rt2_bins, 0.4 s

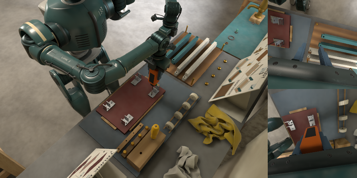R 419 100 202, 1 1 -100, 100 2 1, 42. L 323 314 196, 0 -2 -100, -1 100 -2, 40. Base. Camera 754 -457 963, -37 45 -81, 75 66 2

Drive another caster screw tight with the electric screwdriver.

0 128 128 128 128 128 128 185 128 128 128 128 128 128 163 128 128 128
